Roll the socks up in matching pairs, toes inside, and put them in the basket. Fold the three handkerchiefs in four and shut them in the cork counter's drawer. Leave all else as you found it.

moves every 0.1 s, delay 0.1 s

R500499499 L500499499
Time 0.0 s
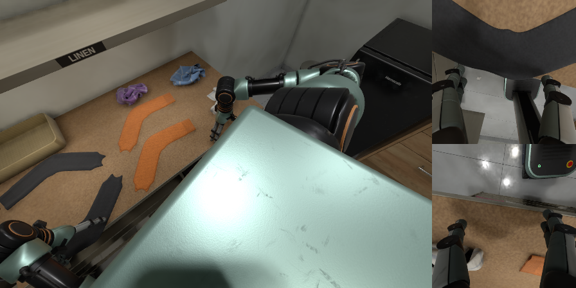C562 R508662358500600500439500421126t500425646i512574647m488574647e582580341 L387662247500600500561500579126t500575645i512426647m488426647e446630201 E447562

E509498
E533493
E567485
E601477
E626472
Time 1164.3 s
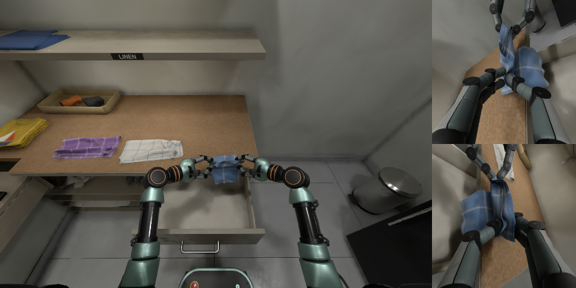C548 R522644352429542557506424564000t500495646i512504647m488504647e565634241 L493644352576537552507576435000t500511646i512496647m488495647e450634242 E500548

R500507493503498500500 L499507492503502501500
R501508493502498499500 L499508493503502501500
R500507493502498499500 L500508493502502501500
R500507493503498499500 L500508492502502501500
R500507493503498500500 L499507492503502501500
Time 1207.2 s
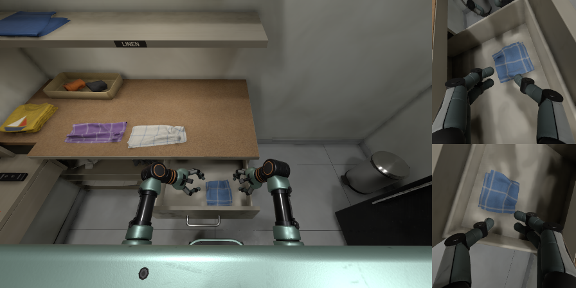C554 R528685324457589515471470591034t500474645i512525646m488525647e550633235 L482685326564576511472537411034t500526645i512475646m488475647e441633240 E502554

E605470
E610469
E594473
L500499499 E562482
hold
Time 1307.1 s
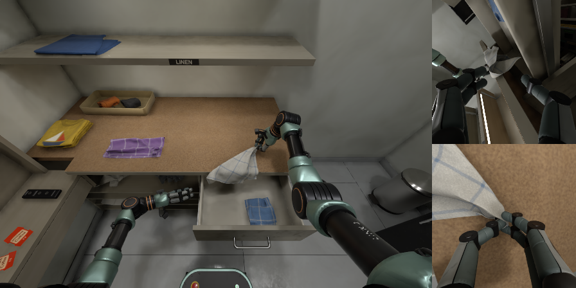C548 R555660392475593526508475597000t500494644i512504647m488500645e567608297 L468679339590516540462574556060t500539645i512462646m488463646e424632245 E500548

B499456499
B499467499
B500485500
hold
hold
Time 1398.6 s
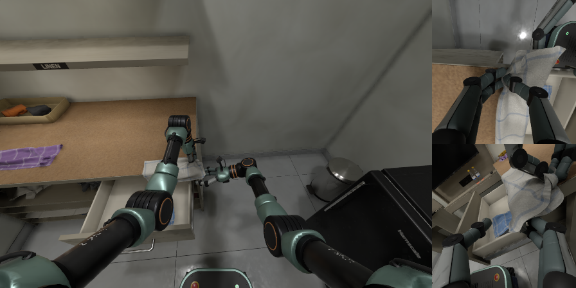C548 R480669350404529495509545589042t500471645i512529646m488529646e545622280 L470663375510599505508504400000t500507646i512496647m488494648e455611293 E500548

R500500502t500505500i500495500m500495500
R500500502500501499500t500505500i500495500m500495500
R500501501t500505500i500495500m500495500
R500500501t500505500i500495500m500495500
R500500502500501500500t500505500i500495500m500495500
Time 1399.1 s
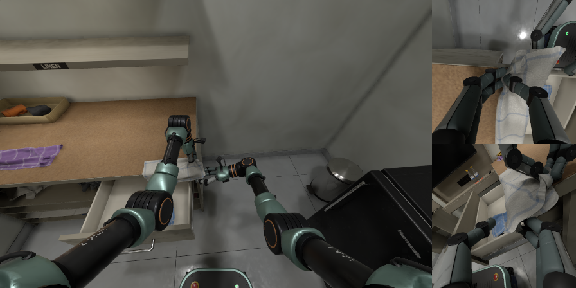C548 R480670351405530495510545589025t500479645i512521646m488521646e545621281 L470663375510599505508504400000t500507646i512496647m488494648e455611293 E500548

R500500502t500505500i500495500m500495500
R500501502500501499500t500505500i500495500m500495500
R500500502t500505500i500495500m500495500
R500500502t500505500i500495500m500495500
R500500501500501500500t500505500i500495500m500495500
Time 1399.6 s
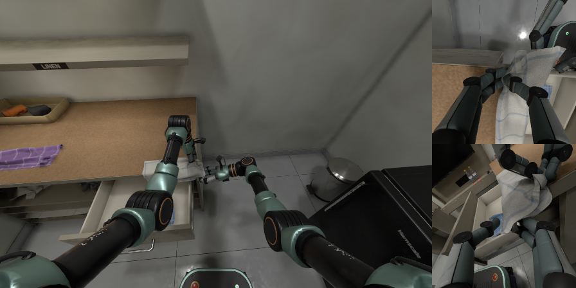C548 R480671353405531497511545589011t500486645i512514647m488514646e545620283 L470663375510599505508504400000t500507646i512496647m488494648e455611293 E500548

Rt500505500i500495500m500495500
Rt500505500i500495500m500495500
R500499499t500505500i500495500m500495500
Rt500505500i500495500m500495500
Rt500505500i500494500m500495500
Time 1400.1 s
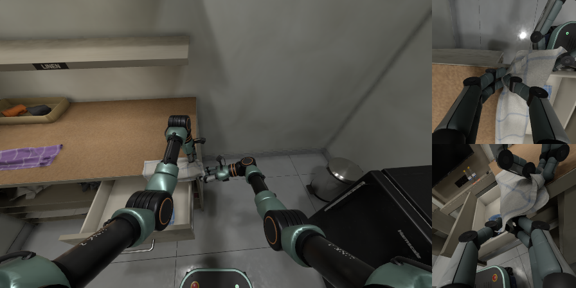C548 R480671353405530498512545589000t500493646i512508647m488507647e545620283 L470663375510599505508504400000t500507646i512496647m488494648e455611293 E500548

Rt500506500i500494500m500494500
Ri500493499m500493499
Rt500509496i500492497m500493497
Rt500519489i500483492m500484492
Rt500528483i500477488m500478488
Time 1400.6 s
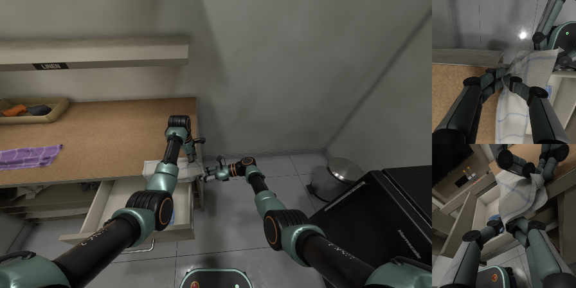C548 R480671353405531498512545588000t500494647i512507649m488505648e545620283 L470663375510599505508504400000t500507646i512496647m488494648e455611293 E500548

Rt500528482i500476487m500477488
Rm500478488
hold
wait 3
R502495499501500499500 L500498498501500498500
R503491498502499499500 L500495497502500496500
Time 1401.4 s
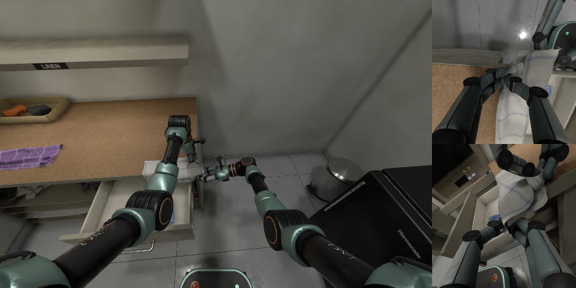C548 R480671353405531498512545588000t500496646i512506648m488504647e545620283 L470663375510599505508504400000t500507646i512496647m488494648e455611293 E500548

R504490498502499499500 L500492496503500495500
R504490498502499499500 L500491496504500496500
R504490498502500499500 L500491496504499496500
R504489498502500499500 L501491497503499495500t500476486i500519490m500521489
R504489498502499499500 L501491497503499495500t500482490i500514493m500517492
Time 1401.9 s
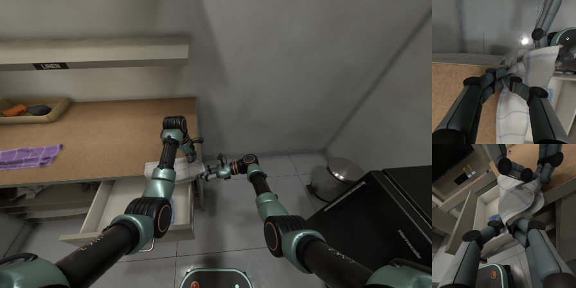C548 R482667353405533498512542590000t500496646i512506648m488504647e545622279 L471660373517598510509509401000t500507646i512496647m488494648e454615289 E500548

R504490499502499499500 L500492497503500496500t500486494i500511495m500513495
R504491499502499500500 L500492496503500496500
R505490498503499500500 L500492496503500495500m500513494
R506487498506500499500 L501491495504499494500t500486493
R507486498509501499500 L502490494504498494500
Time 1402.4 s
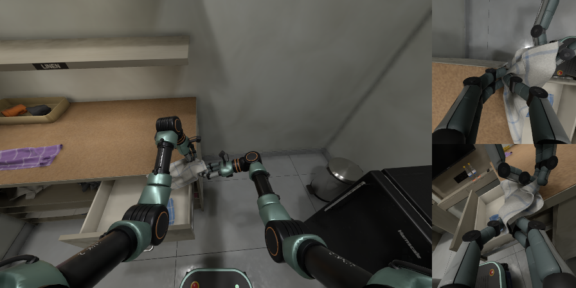C548 R484662352406534498511538592000t500496646i512506648m488504647e546624276 L471656372525596515511513401000t500507646i512496647m488494648e452618285 E500548

R509485497511501499500 L503488494503498494500
R509485497511500499500 L502488494503499494500
R509485498511500499500 L502489494504499493500
R509485498511500499500 L502489494504499493500t500485492i500512494m500514493
R509485498511501499500 L502489494503499494500t500482491i500514493m500516492
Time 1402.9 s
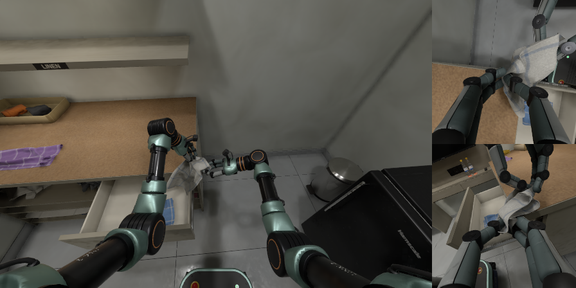C548 R488654352407536506513518597000t500496646i512506648m488504647e547628268 L472650369537590523516518403000t500507646i512496647m488495648e449622279 E500548

R509485497511501499500 L502489494503499494500t500480489i500515492m500518491
R509484497511500499500 L502489494503499493500t500477488i500517491m500519490
R509485498511500499500 L502489494504499493500t500475486i500519490m500521489
R509485498511500499500 L501489494504498494500t500473483i500521488m500523487
R510485497510501499500 L501489494504498494500
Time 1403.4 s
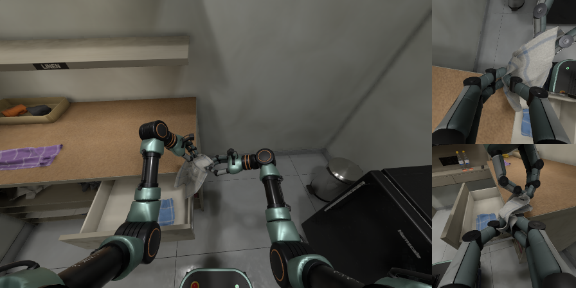C548 R492648352408537513514501599000t500496646i512506648m488504647e548629264 L474645367546584528520521404000t500507646i512497647m488495648e447625276 E500548

R510482497508502499500 L503488493504498493500t500473484
R510481498504502498500 L504487492503498493500
R510480498502502498500 L504487491503498494500
R511479499502502498500 L504486491504498494500
R511480498501502498500 L505486491504497494500
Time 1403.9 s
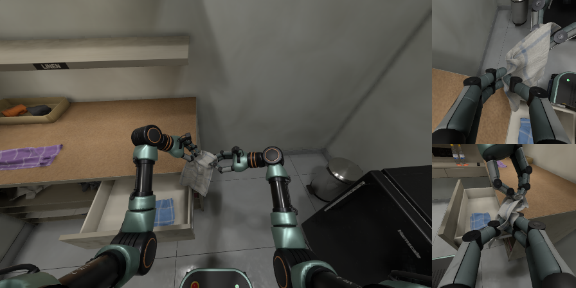C548 R497639351410538520517489598000t500496646i512506648m488504647e550631261 L476638363555576535526524407000t500507646i512497647m488495648e445628271 E500548

R510480498501503497500 L505486491504497493500
R510480498502503497500 L505486491504498493500
R510480498502502498500t500527483 L504487491503498493500i500520489
R510480498502502498500 L505487491503497493500
R510481499501503497500 L506486491503497493500
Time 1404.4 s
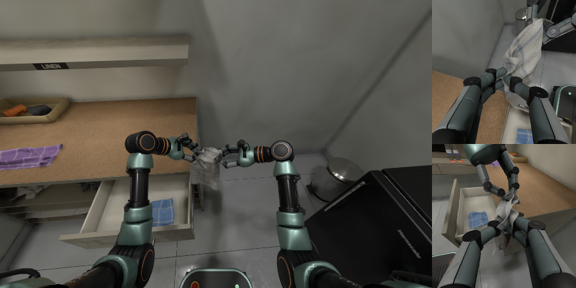C548 R503628351413542526521485597000t500496646i512506648m488504647e553631261 L479630359562565543534526410000t500507646i512497647m488495648e444631263 E500548

R509481499502503497500 L506486491503498495500
R508482498502503497500 L506486491503498496500
R507483498502503497500 L506486491502498497500
R507483499502503497500 L506485490502498497500t500476486i500518490m500521489
R507482499502503497500 L506485490502498496500t500481490i500514493m500516492
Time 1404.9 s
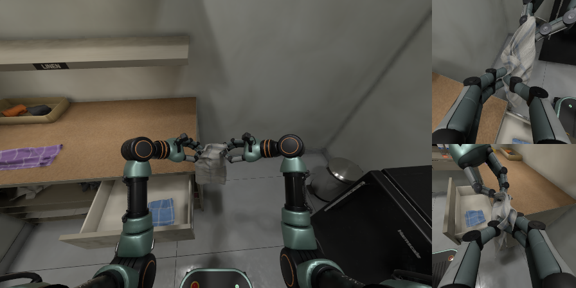C548 R507620351417546531525481595000t500496646i512506648m488504647e554631262 L482624355565558548540528412000t500507646i512497647m488495648e447632259 E500548

R507483499502503497500 L506486490502499496500t500486493i500510495m500512494
R507482499503503497500 L506485490502499497500
R507484499503503497500 L506486491502498497500
R505489499 L504491494
R502496499500500499500
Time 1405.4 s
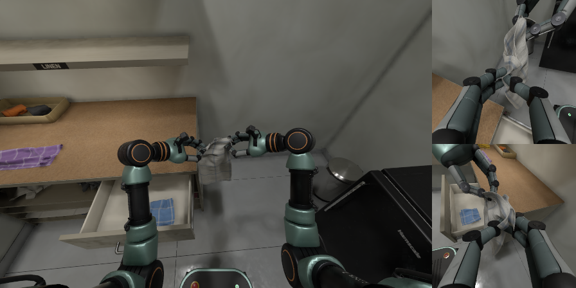C548 R511612351422549538529476593000t500496646i512506648m488504647e556630265 L485616350567552552544528415000t500507646i512497647m488495648e452632256 E500548

hold
hold
hold
hold
hold
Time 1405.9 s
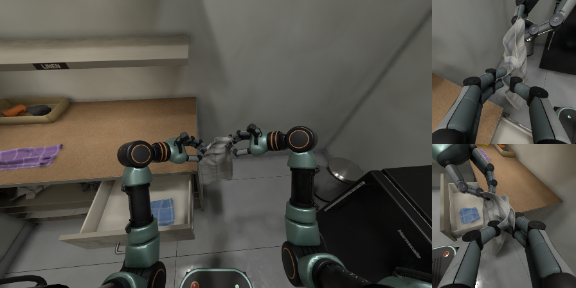C548 R511611351422550538529476593000t500496646i512506648m488504647e556630266 L486615350567552553545528415000t500507646i512497647m488495648e453632255 E500548

hold
hold
hold
hold
hold
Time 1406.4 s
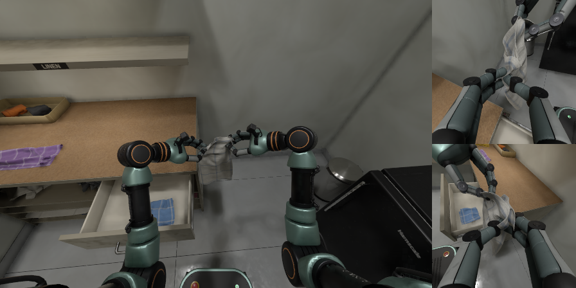C548 R511611351422550538529476593000t500496646i512506648m488504647e556630266 L486615350567552553545528415000t500507646i512497647m488495648e453632255 E500548

hold
hold
hold
hold
hold
B500502500
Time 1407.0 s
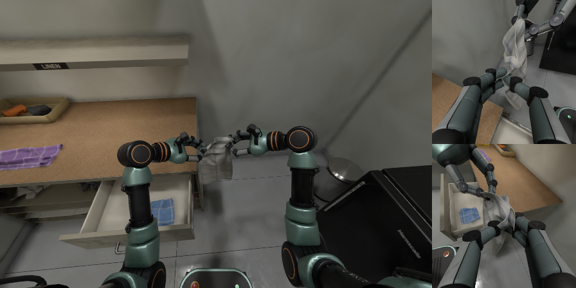C548 R511611351422550538529476593000t500496646i512506648m488504647e556630266 L486615350567552553545528415000t500507646i512497647m488495648e453632255 E500548

B500509501
R499498499 B499519502
B499530503
B499540504
B499548506
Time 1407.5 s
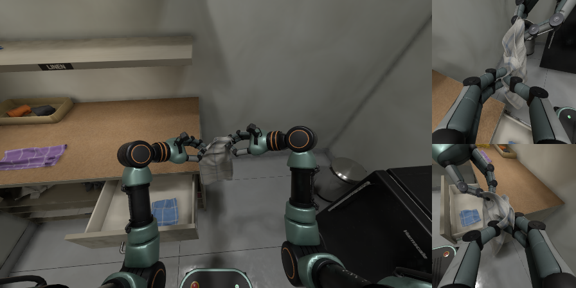C548 R510611351422550538529476593000t500496646i512506648m488504647e554630266 L485615350567552553545528415000t500507646i512497647m488495648e451632255 E500548

B498555506
B498560507
B498565507
B497569508
B497571508
